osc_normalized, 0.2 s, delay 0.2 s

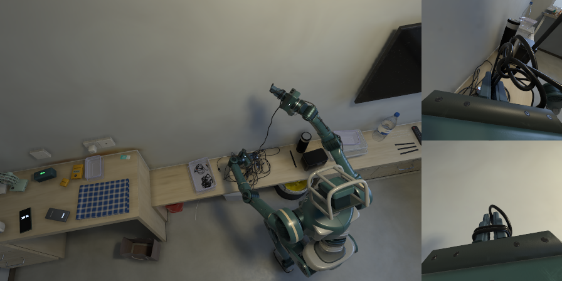R 578 59 928, 84 50 22, -12 -24 96, 9. L 622 71 163, 9 -92 -38, -99 -10 0, 6. Base. Camera -151 631 1998, 48 -15 -86, -40 -91 -7

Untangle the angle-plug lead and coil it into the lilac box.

[-0.002, -0.029, 0.002, 0.000, 0.000, 0.000, 1.00, 0.000, 0.002, -0.011, 0.001, 0.002, 0.013, 1.00, 0.000, 0.000, 0.000]
